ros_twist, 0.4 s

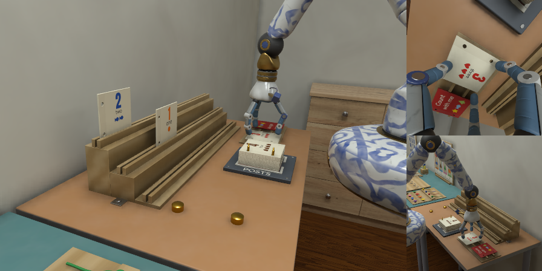R 420 -188 45, 0 -1 -100, 100 0 0, 89, tips 0 -53 147, 45 26 147, -45 26 147. Base. Camera 277 701 301, 34 -89 -31, -93 -37 5

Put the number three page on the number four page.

twist: {linear: {x: -0.003, y: 0.000, z: -0.001}, angular: {x: 0.00, y: -0.01, z: 0.00}}
gripper: {position: 0.131}
thumb: {thumb_x: 0.000, thumb_y: -0.036, thumb_z: 0.000}
index: {index_x: 0.029, index_y: 0.016, index_z: 0.001}
middle: {middle_x: -0.029, middle_y: 0.019, middle_z: -0.002}
cmd_vel: {linear: {x: 0.000, y: 0.000}, angular: {z: 0.000}}
